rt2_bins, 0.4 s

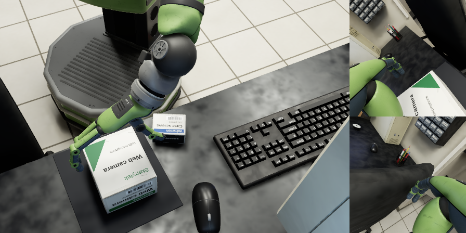R 721 13 249, 0 0 -100, 100 0 0, 118, tips 15 -28 141, 23 110 144, 6 110 144. L 665 541 113, 17 9 -98, -80 59 -9, 118, tips 15 48 127, 23 -130 130, 6 -130 130. Camera 974 815 820, -51 -26 -82, -48 88 2

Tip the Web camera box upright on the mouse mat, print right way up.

0 128 128 128 128 128 128 0 128 128 128 128 128 128 128 128 128 133 133 92 128 128 128 0 128 125 131 128 131 131 128 132 131
